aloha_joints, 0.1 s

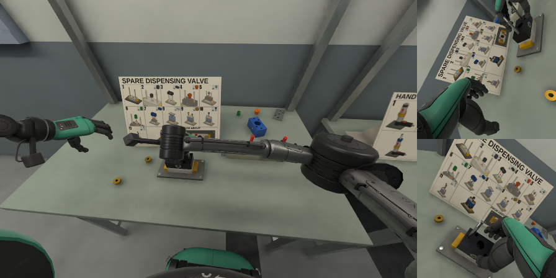R joints 75 6 -86 103 31 -90 91, 422 147 95, 2 11 -99, 100 6 2, 54, tips 15 15 125, 21 87 129, 3 82 126, -12 83 122, -28 92 108. L joints -7 41 37 115 69 -78 -51, 427 449 127, 27 18 -94, -76 64 -10, 70, tips 15 -5 125, 21 -89 126, 4 -89 125, -12 -90 122, -28 -91 109. Torso joints 268. Base. Head 6 41. Camera 127 9 502, 68 8 -72, 10 -99 -1
[-0.129, 0.723, 0.644, 2.013, 1.200, -1.366, -0.884, 0.72, 0.015, -0.005, 0.125, 0.021, -0.089, 0.126, 0.004, -0.089, 0.125, -0.012, -0.090, 0.122, -0.028, -0.091, 0.109, 1.305, 0.110, -1.508, 1.790, 0.548, -1.575, 1.592, 0.56, 0.015, 0.015, 0.125, 0.021, 0.087, 0.129, 0.003, 0.082, 0.126, -0.012, 0.083, 0.122, -0.028, 0.092, 0.108, 0.268, 0.000, 0.000, 0.000, 0.102, 0.711]

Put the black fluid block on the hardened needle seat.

[-0.130, 0.723, 0.645, 2.013, 1.200, -1.366, -0.884, 0.73, 0.015, -0.004, 0.125, 0.021, -0.089, 0.126, 0.004, -0.089, 0.125, -0.012, -0.090, 0.122, -0.028, -0.092, 0.109, 1.378, 0.100, -1.430, 1.820, 0.636, -1.652, 1.563, 0.71, 0.015, 0.007, 0.124, 0.021, 0.097, 0.126, 0.003, 0.087, 0.125, -0.012, 0.087, 0.122, -0.027, 0.092, 0.108, 0.268, 0.000, 0.000, 0.000, 0.101, 0.710]
